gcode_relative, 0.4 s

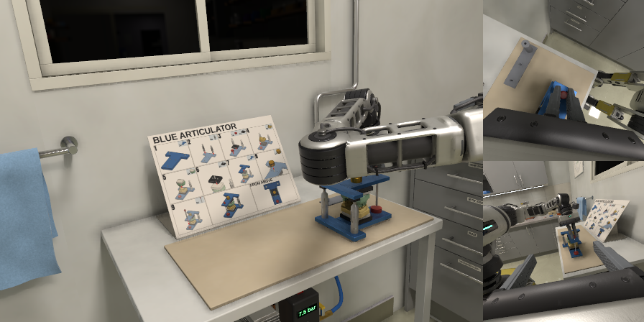R 342 -116 270, 0 99 -15, 100 1 6, 110. L 389 182 152, 15 -43 -89, -94 -34 0, 13. Base. Camera -372 860 474, 90 -34 -28, -38 -92 -8

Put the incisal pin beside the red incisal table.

T2 G91 G1 X0.4 Y0.0 Z-5.4 A0.0 B0.0 C0.0 S0.0
